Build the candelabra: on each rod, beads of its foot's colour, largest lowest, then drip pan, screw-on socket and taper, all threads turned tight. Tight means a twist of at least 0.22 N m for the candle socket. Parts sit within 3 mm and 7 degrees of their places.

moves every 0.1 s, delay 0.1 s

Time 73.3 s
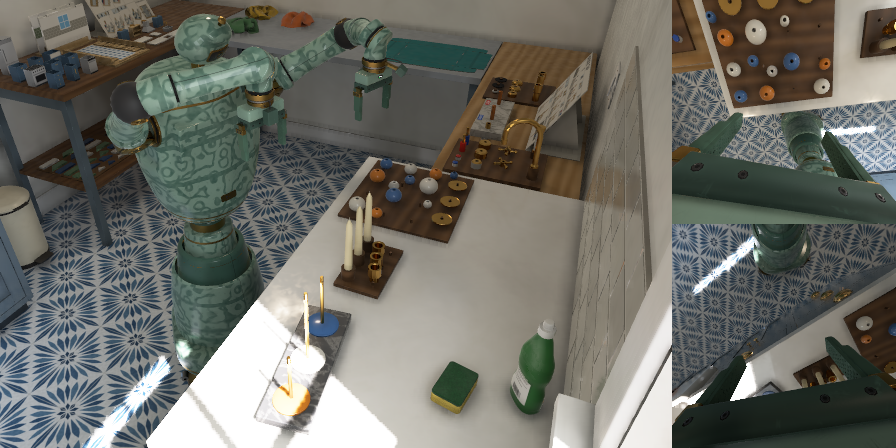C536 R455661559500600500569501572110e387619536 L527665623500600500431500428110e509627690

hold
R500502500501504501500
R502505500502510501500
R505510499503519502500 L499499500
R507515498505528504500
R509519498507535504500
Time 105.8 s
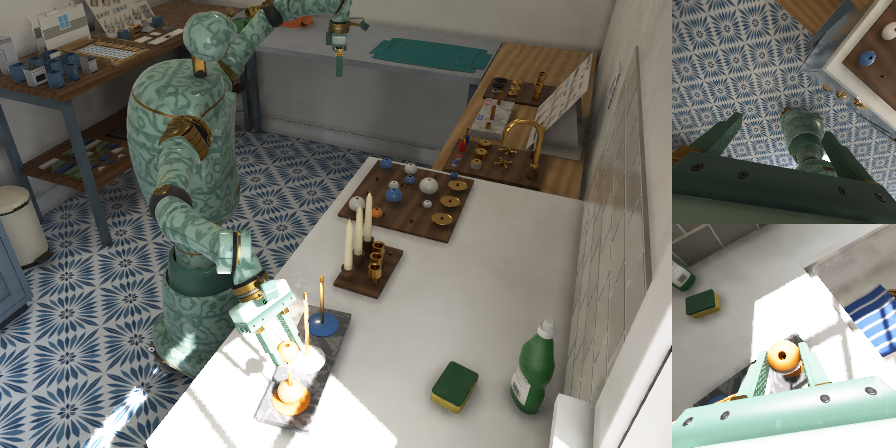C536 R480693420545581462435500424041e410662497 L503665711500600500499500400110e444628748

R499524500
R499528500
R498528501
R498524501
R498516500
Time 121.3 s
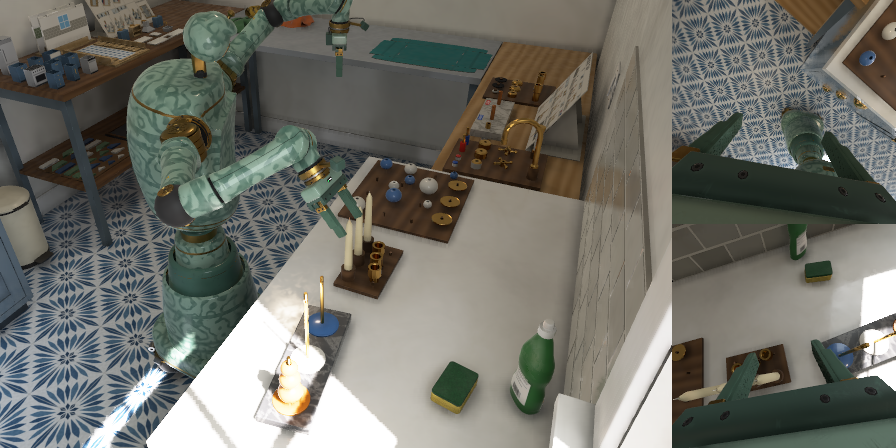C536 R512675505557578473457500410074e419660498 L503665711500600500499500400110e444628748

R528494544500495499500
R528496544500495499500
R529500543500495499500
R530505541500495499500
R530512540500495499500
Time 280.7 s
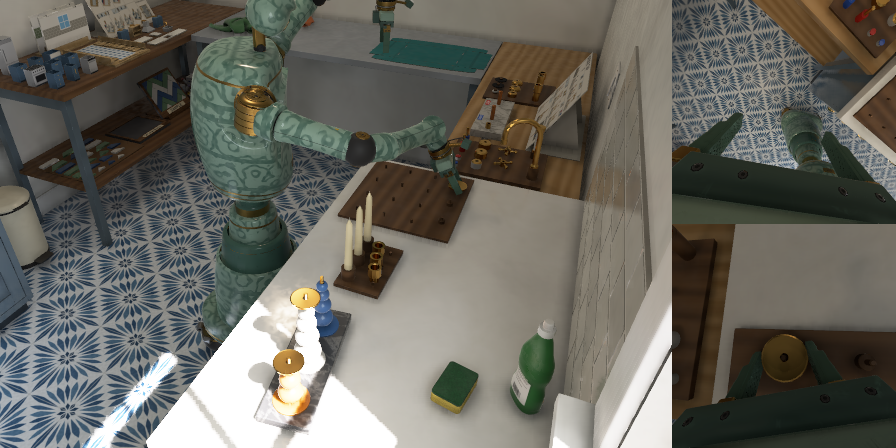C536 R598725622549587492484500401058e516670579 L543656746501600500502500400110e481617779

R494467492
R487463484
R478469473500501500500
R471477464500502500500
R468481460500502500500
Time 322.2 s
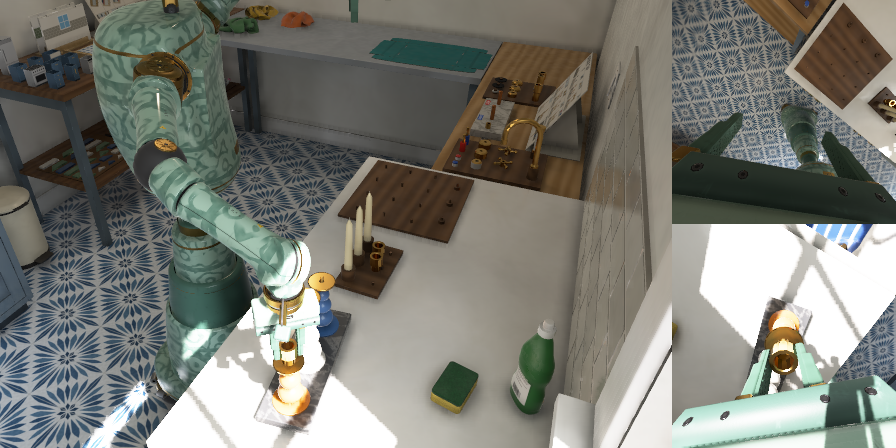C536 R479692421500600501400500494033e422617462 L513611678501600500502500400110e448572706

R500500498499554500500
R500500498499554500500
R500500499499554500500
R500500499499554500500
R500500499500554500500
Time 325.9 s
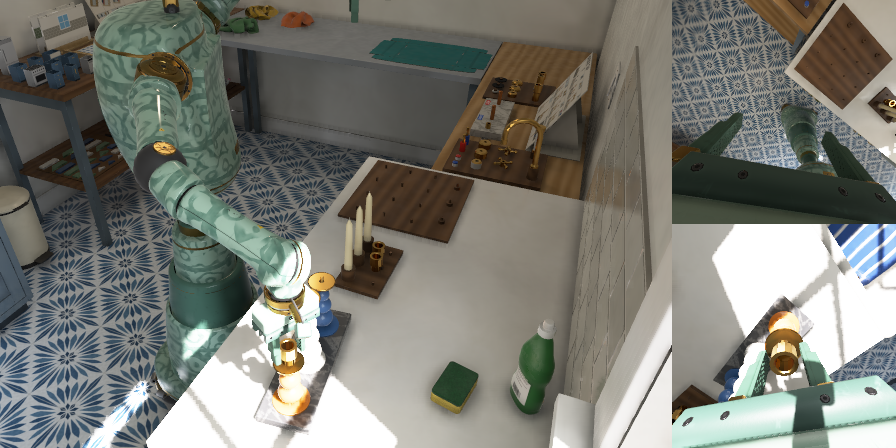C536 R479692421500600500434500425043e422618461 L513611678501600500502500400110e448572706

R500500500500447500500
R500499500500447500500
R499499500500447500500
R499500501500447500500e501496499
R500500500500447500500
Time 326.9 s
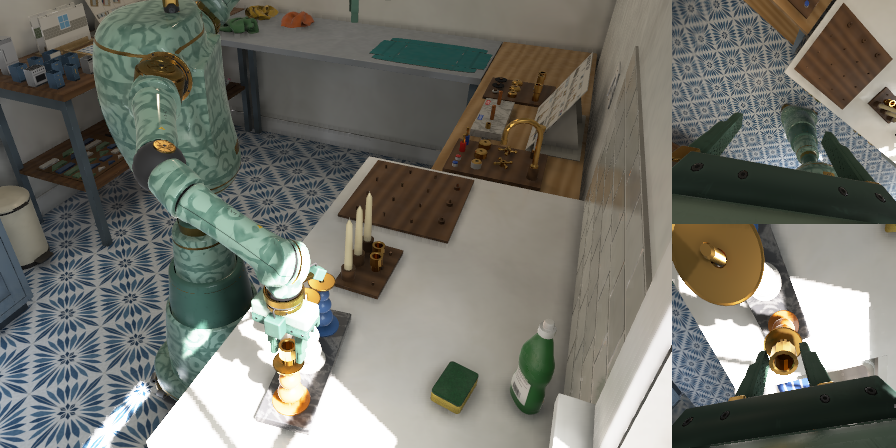C536 R479692421500600500597500474043e422617461 L513611678501600500502500400110e448572706

R500500500500455500500
R500499500500465500483
R499499501500479500500
R499500501500491500500
hold
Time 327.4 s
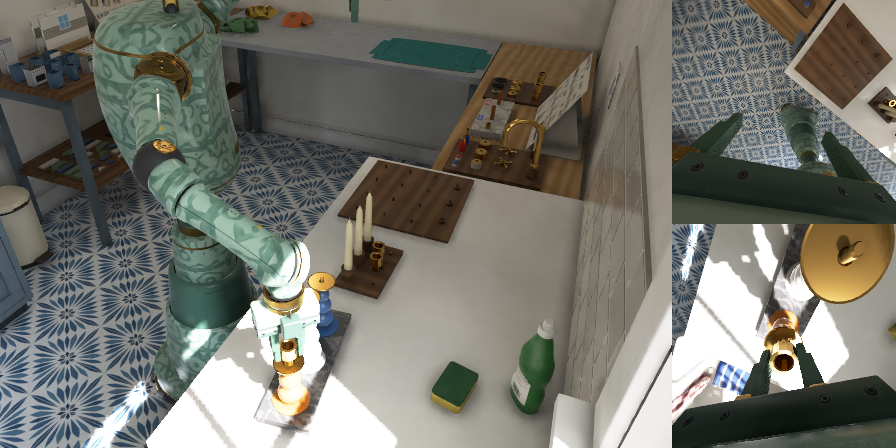C536 R479692421501600500593499538033e421617461 L513611678501600500502500400110e448572706

R499500501500500500492
hold
hold
R500500501500515500500
R500500501500531500500
R499500501500543500500
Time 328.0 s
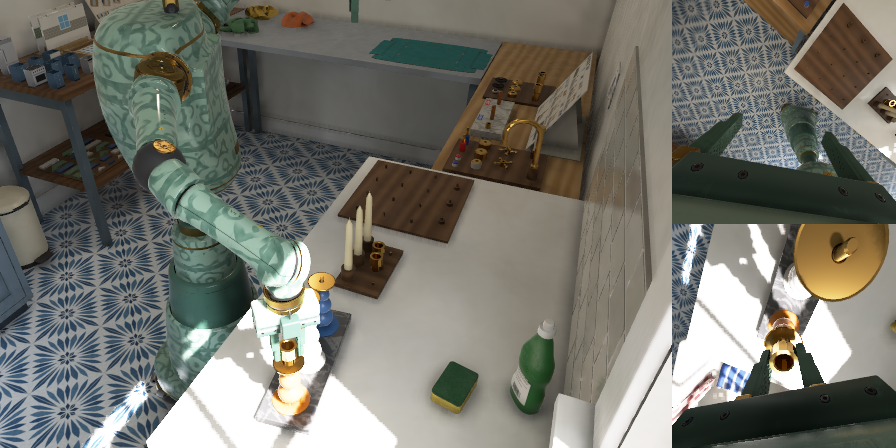C536 R479692421500600500599500517033e422617461 L513611678501600500502500400110e448572706

R499500501500551500500
R500500501500554500500
R500500501500554500500
R500500500500554500500
R500500500500555499500
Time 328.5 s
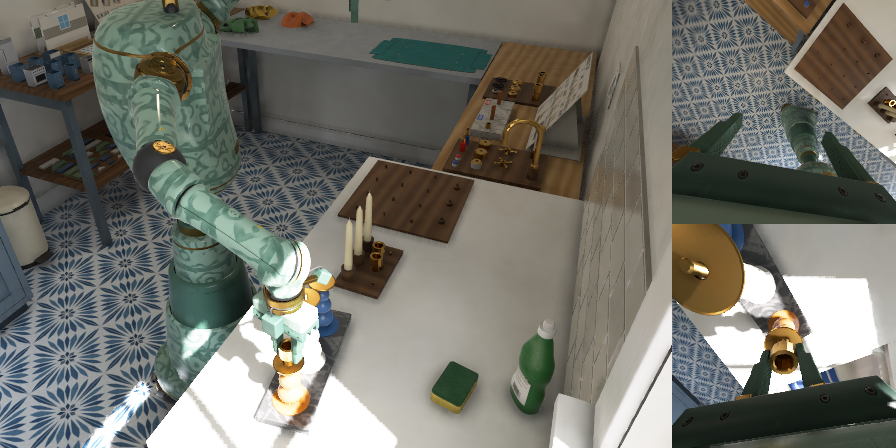C536 R479692421500600500568500427033e422618462 L513611678501600500502500400110e448572706

R500500500500554499500
R501500500500554499500
R501500500500554499500
R501500500500554499500
R501500500500554499500
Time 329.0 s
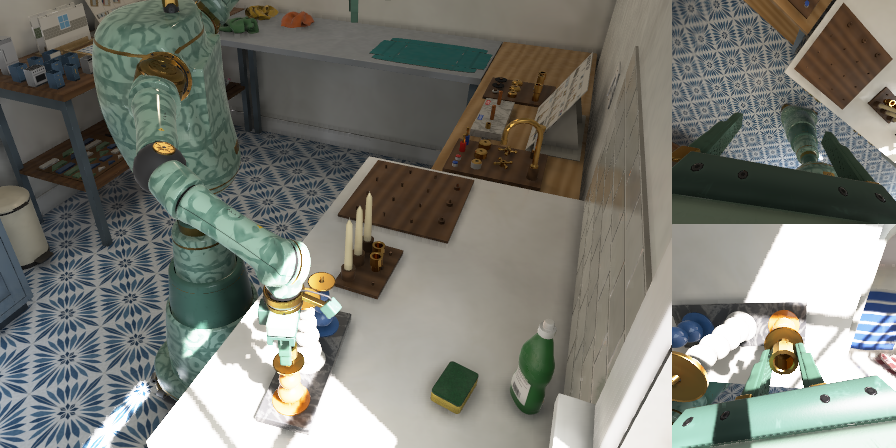C536 R479692421500600501472501404033e422618462 L513611678501600500502500400110e448572706

R501500499500554499500e499497500
R501500499500554499500
R501500499499554500500
R501500499499554500500
R500500499499554500500
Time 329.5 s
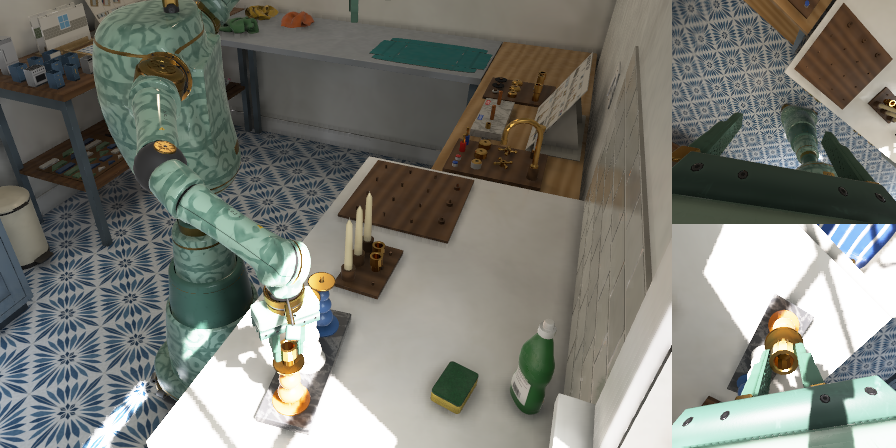C536 R479692421500600501403500474033e422618462 L513611678501600500502500400110e448572706

R500500499499554500500
R500500499499554500500
R500500499499553500500
R500500499499554500500
R499500499499554500500
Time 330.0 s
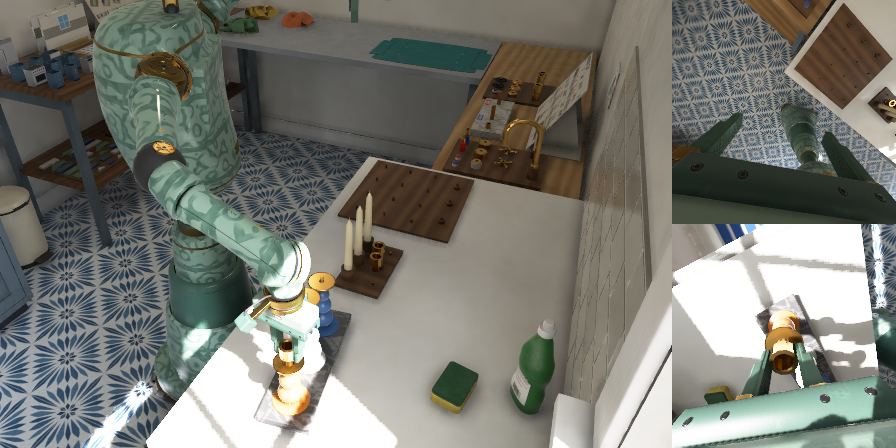C536 R479692421500600501428500569033e422618462 L513611678501600500502500400110e448572706

R499500499500554500500
R499500499500554500500
R499500499500554500500
R499500499500554500500
R499500500500553500500
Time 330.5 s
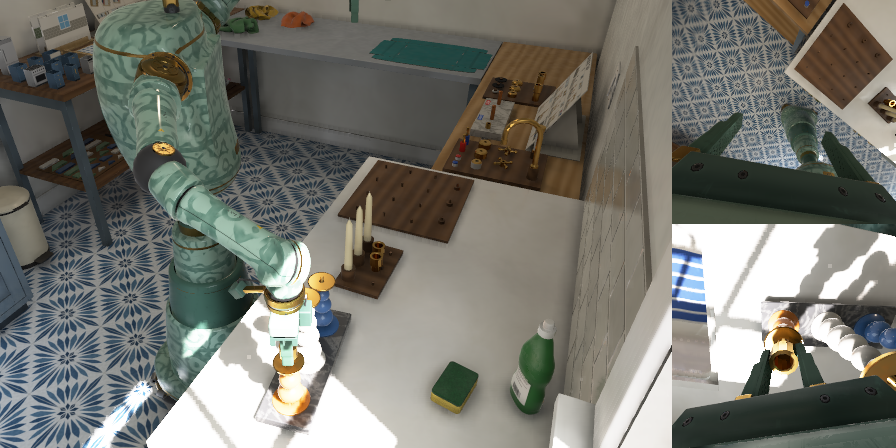C536 R479692421501600500522499598033e422618462 L513611678501600500502500400110e448572706

R499500500500546500500
R499500500500536500500
R499500500500521500500
hold
hold
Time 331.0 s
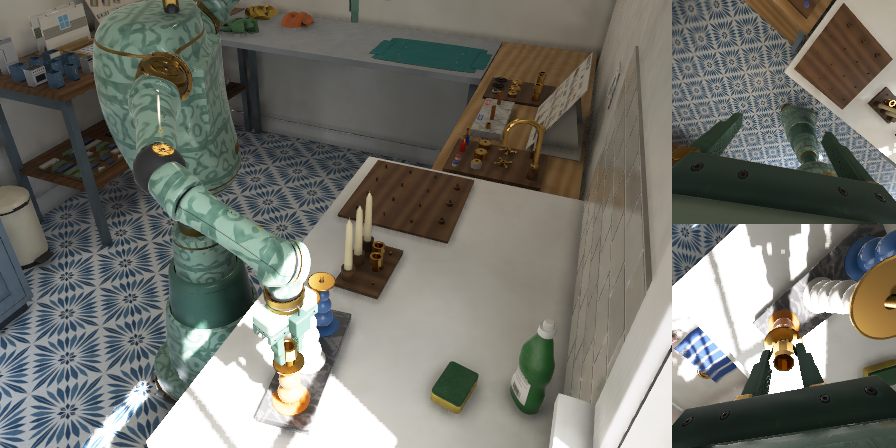C536 R479692421500600500569499572033e421619461 L513611678501600500502500400110e448572706

hold
R499500500500496500510
R499500500500491500500
R499500500500481500500
R500500500500470500500
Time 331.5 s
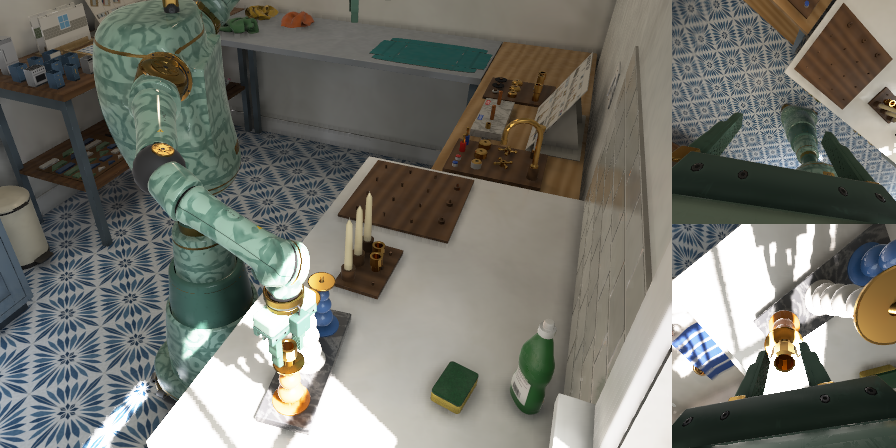C536 R479692421500600500557499582043e421619461 L513611678501600500502500400110e448572706

R500499500500459500500
R500499501500452500500
R500499500500449500500
R500500500500448500500
R500500500500449500500
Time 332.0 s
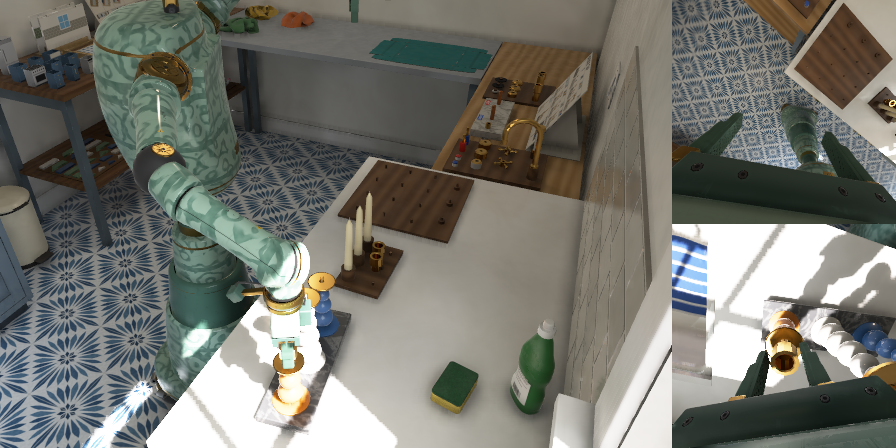C536 R479692421500600501472499596043e422619462 L513611678501600500502500400110e448572706

R500500500499449500500
R500499500499448500500
R500499500500448500500
R500499500500449500500
R500500500500448500500
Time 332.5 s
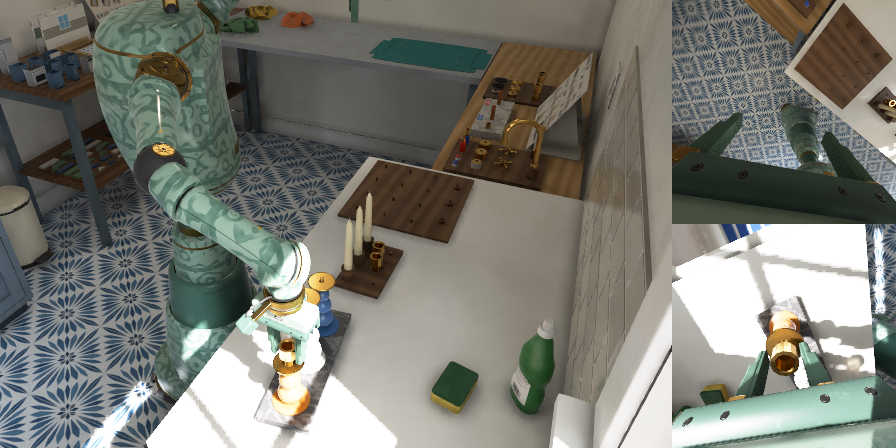C536 R479692421500600501405500531043e422619462 L513611678501600500502500400110e448572706

R499500500500448500500
R499500500500449500500
R500499500500449500500
R500499500500449500500
R500500500500456500500
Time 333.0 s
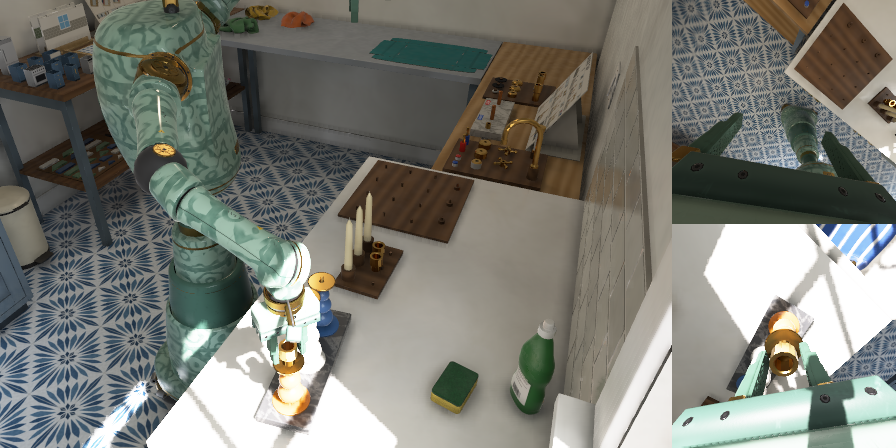C536 R479692421500600501422501438043e422619462 L513611678501600500502500400110e448572706

R500500500499465500483
R499500500500479500500
R499499500500492500500
R499499500500498500500
hold
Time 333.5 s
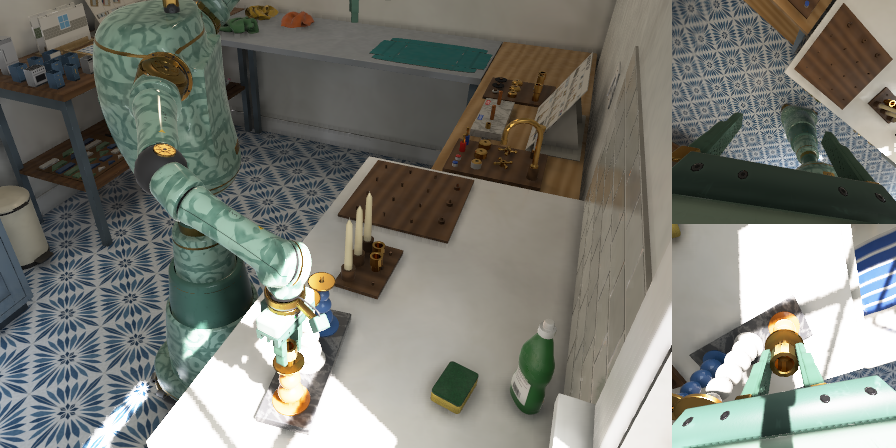C536 R479692421500600500448500415033e422619462 L513611678501600500502500400110e448572706

R499499500500500500492
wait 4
R499499500500515500500
R499499500500531500500
R499499500500543500500
R499500500500549500500
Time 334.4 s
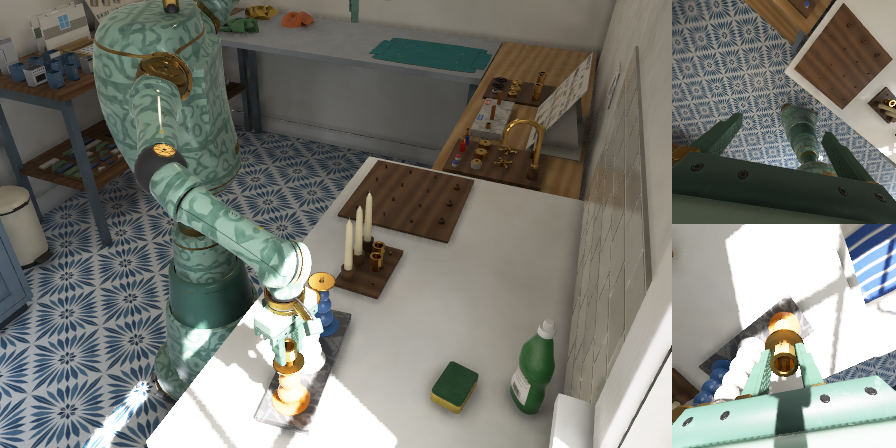C536 R479692421500600501424500435033e422619462 L513611678501600500502500400110e448572706

R499500500500552500500
R499499501500553500500
R500499501500554500500
R500499501500551500500e500497500
R500499501500538500500
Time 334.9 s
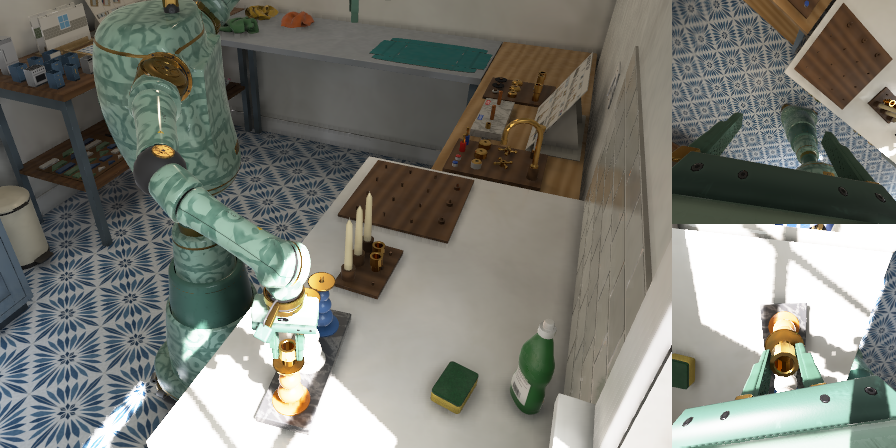C536 R479693420500600501404500529033e422619462 L513611678501600500502500400110e448572706

R501499501500525500500
R501499501500519500500
R501499501500518500500
R501499500500517500500
R501499500500517500500
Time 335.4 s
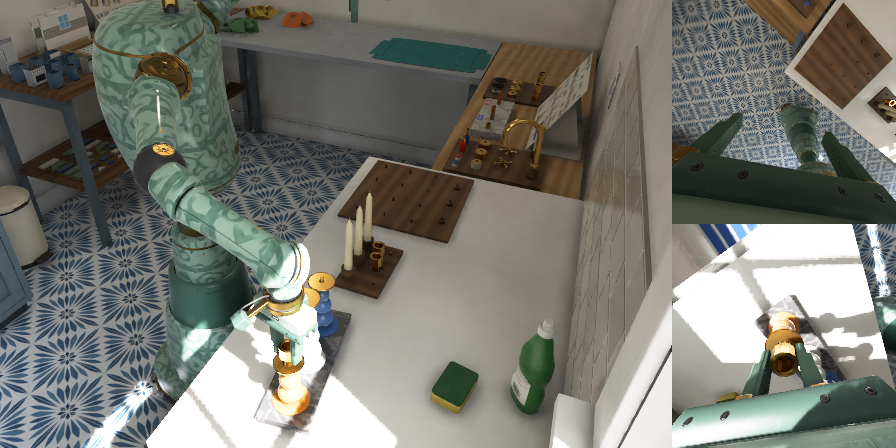C536 R479692421500600501427500568033e422619462 L513611678501600500502500400110e448572706

R501499500500518500500
R500500500500494500500
hold
hold
hold
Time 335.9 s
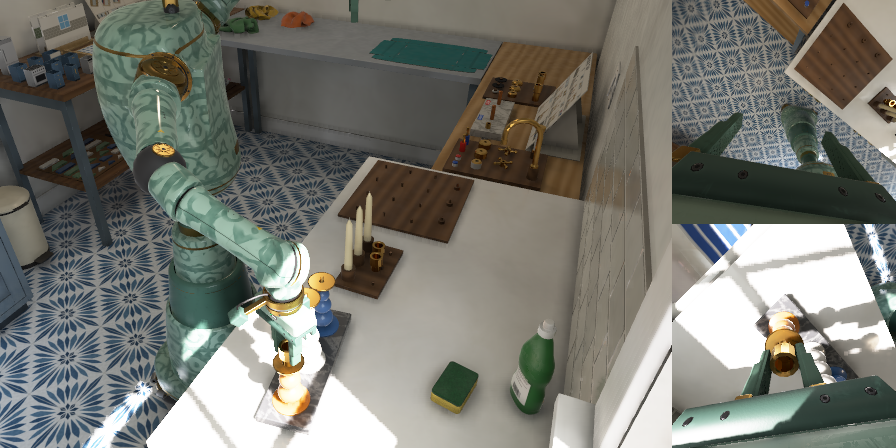C536 R478693421500600501430500572033e422619462 L513611678501600500502500400110e448572706

hold
R501500500500505500500
R501500500500510500500
R500500500500515500500
R500500500500518500500
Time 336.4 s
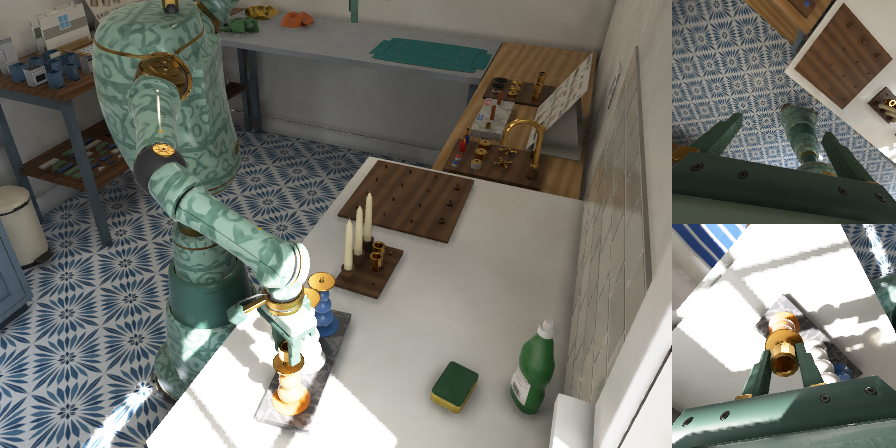C536 R478693421500600501441500580033e422619462 L513611678501600500502500400110e448572706

R501500500500517500500
R501500500500514500500
R501500500500508500500
hold
hold
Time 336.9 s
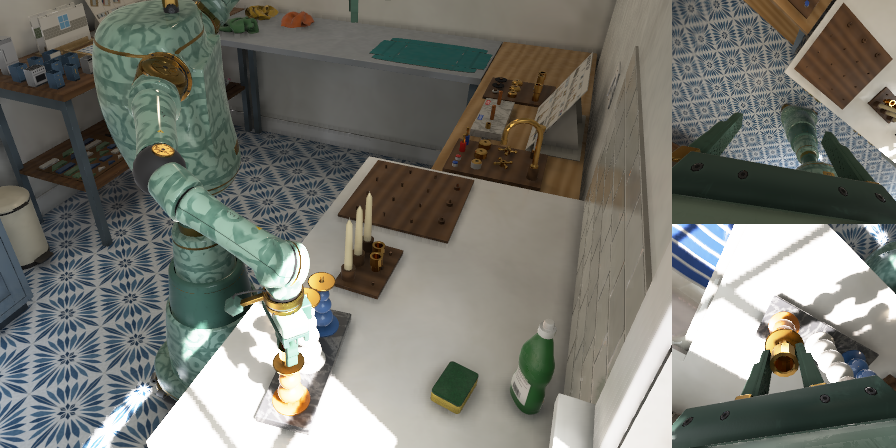C536 R478693421500600501457499590033e422619462 L513611678501600500502500400110e448572706

R501500500500506500500
R501500500500512500500
R501500500500514500500
R501500500500513500500
R501500499500509500500
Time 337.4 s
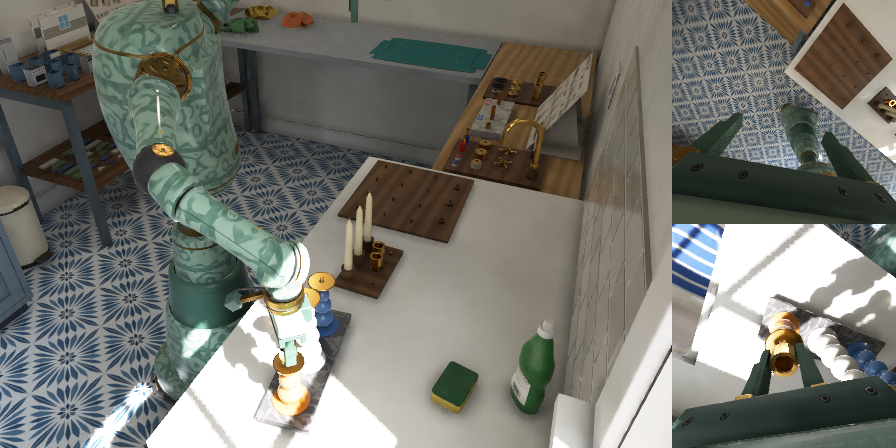C536 R479693421500600501473499596033e422619462 L513611678501600500502500400110e448572706

R500500499
hold
hold
hold
R500500499500501500513
hold
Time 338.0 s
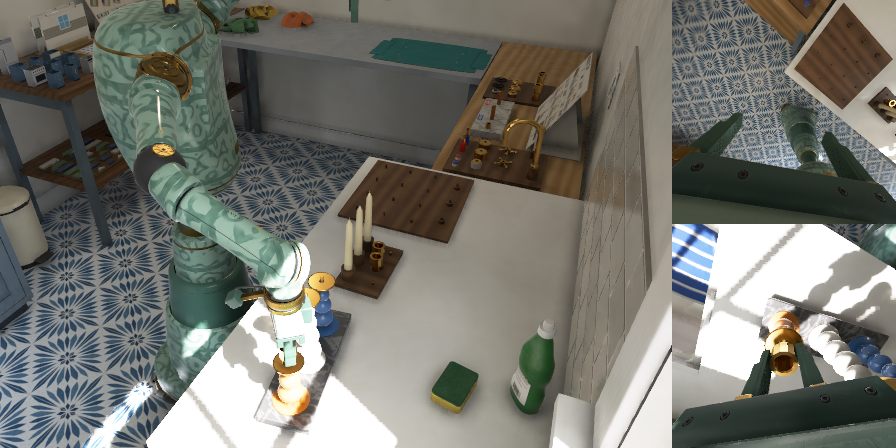C536 R479693421500600501476499597046e422619462 L513611678501600500502500400110e448572706

hold
hold
hold
hold
R499489500
R500477502500500500496
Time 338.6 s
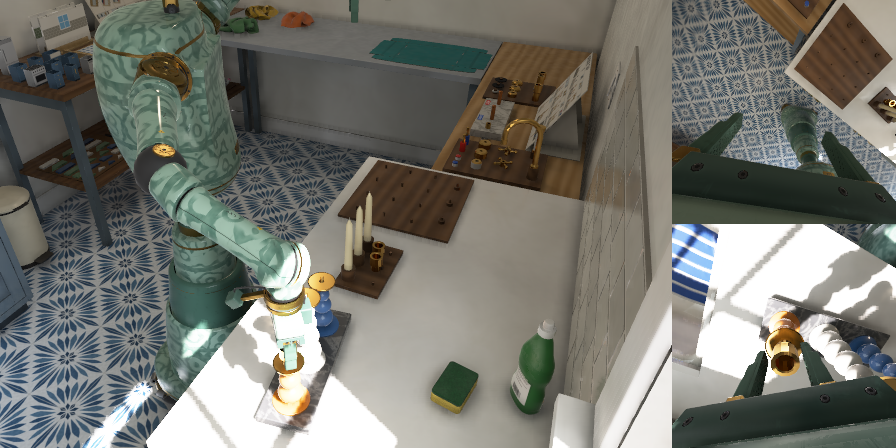C536 R479691420500600501476499597046e421619461 L513611678501600500502500400110e448572706

R503467510500497500500
R508464519500492500500
R514469530500486500500
R519477541500482500500
R521482545500481500500
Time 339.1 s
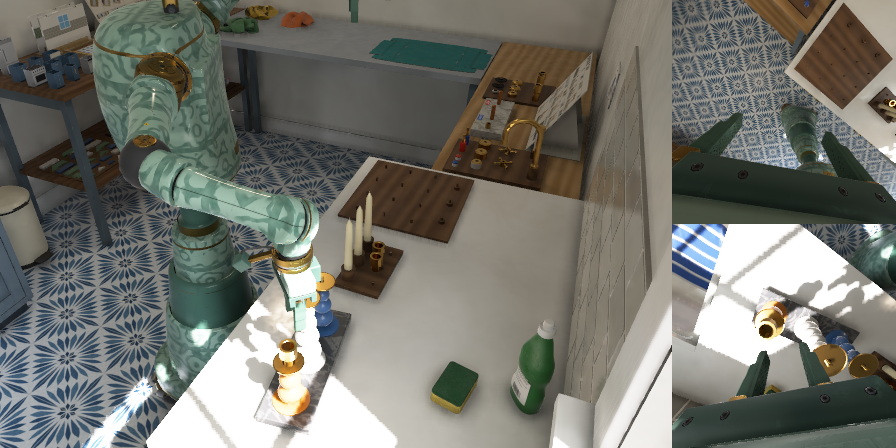C536 R484674433500600500458500591042e417614460 L513611678501600500502500400110e448572706

R521485547501482501500
R521489547501481501500
R522493547500479500500
R523497548500476500500
R522500549501475500500
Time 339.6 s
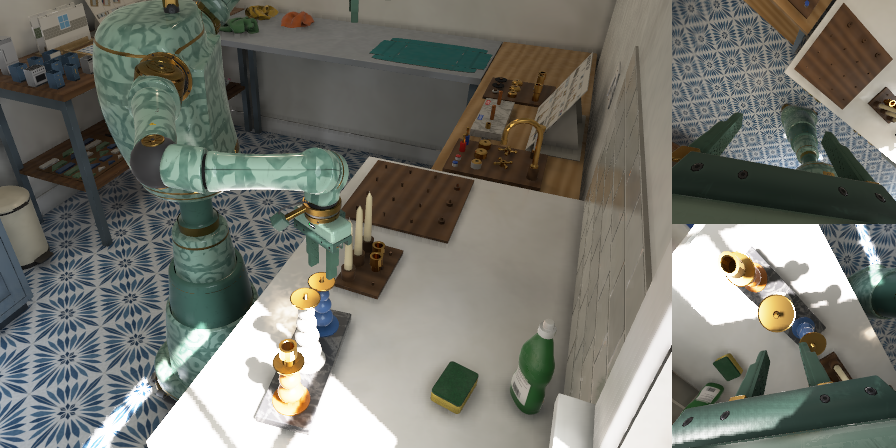C536 R496669459500600500426500568042e424615462 L513611678501600500502500400110e448572706

R522502548501476500500e522500507
R522503548501478500500e525500509
R522503547500479500500e526503511
R522504547500479500500
R523504548501479500500
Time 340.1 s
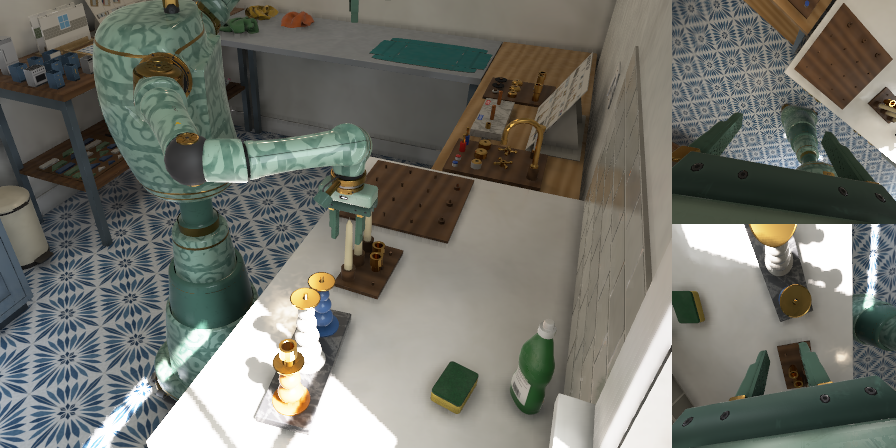C536 R509671486500600500405500530042e438616468 L513611678501600500502500400110e448572706

R522504548501479500500
R522504548500479499500
R522504548500479499500
R521505547500478500500
R521508545500478500500
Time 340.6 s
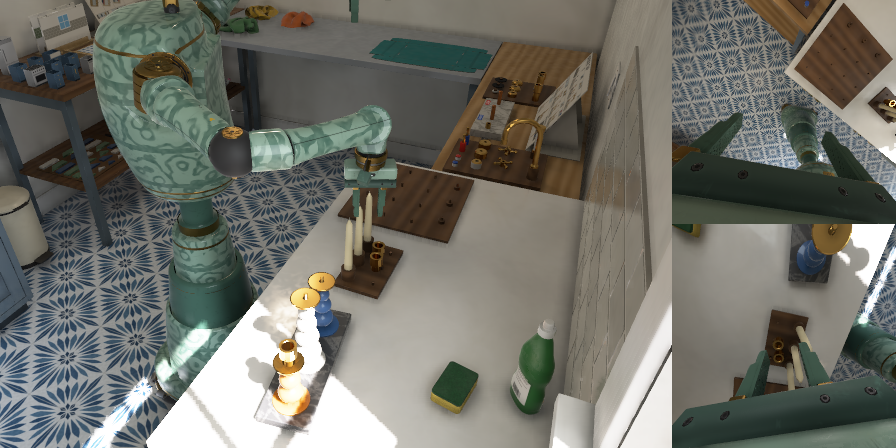C536 R521673512499600500401499490042e456618480 L513611678501600500502500400110e448572706

R516519535501484499500
R510531524501492499500
R505539511500497499500
R501542503
R499543500
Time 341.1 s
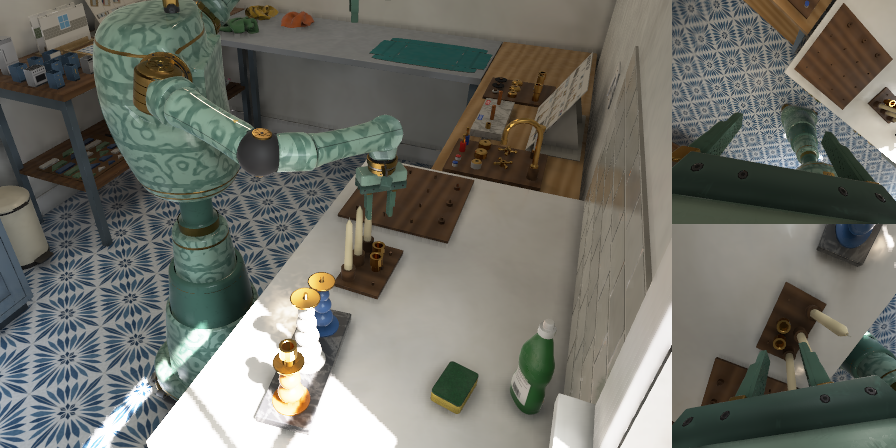C536 R526690524500600500404500474042e463627489 L513611678501600500502500400110e448572706

R499540499
R499531499
R499520500
R499509500500500500500
hold
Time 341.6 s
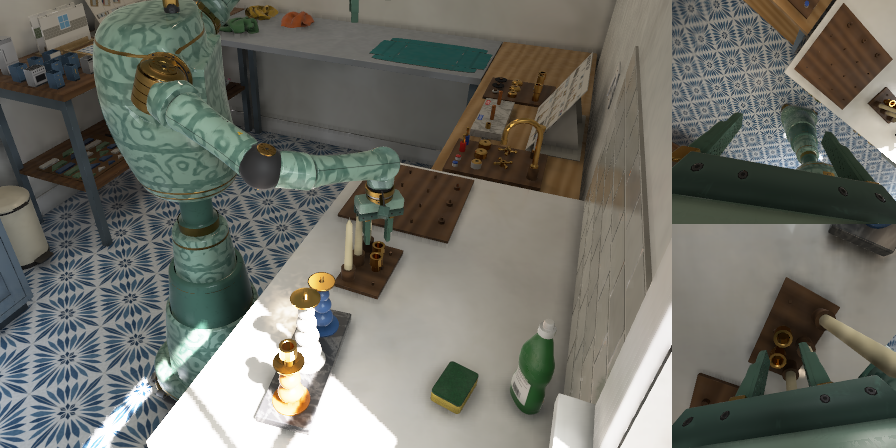C536 R526705524500600500404500474042e462634492 L513611678501600500502500400110e448572706

R500500500
hold
R500501500
R500507500
R501515500
R501521500
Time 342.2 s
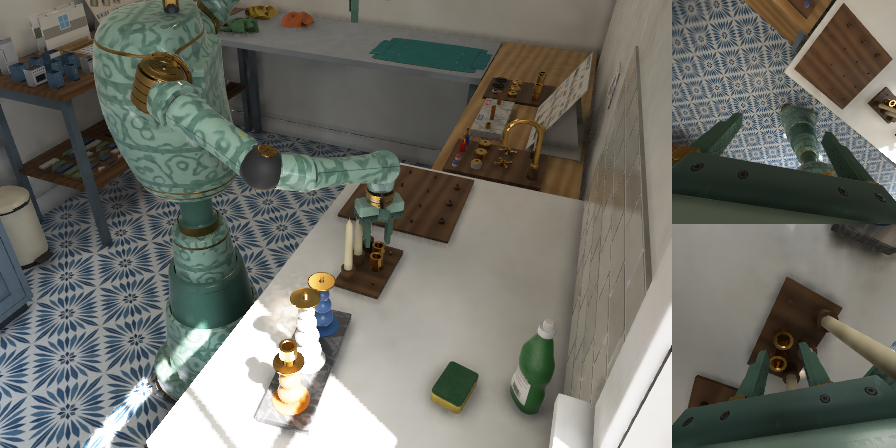C536 R526709524500600500404500474042e463636493 L513611678501600500502500400110e448572706

R500524500
R499523500
R499519500
R500514500
R500510500
